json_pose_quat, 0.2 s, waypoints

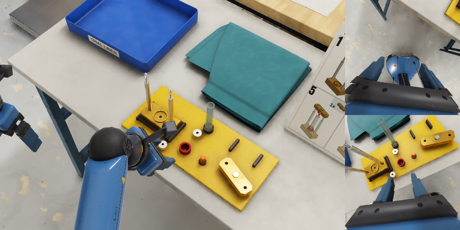R 524 -193 88, 50 -23 -84, -60 -79 -14, 46. L 444 121 131, 8 -9 -99, -11 -99 9, 94. Base. Camera 108 -373 912, 53 19 -83, 31 -95 -2
{"right": {"position": [0.524, -0.193, 0.088], "rotation": [0.024, 0.902, -0.322, 0.285], "gripper": 0.046}, "left": {"position": [0.444, 0.121, 0.131], "rotation": [0.045, 0.997, -0.053, 0.041], "gripper": 0.094}, "base": [0.000, 0.000, 0.000]}

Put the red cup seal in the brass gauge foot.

{"right": {"position": [0.559, -0.215, 0.075], "rotation": [0.078, 0.883, -0.240, 0.396]}, "left": {"position": [0.443, 0.121, 0.131]}}
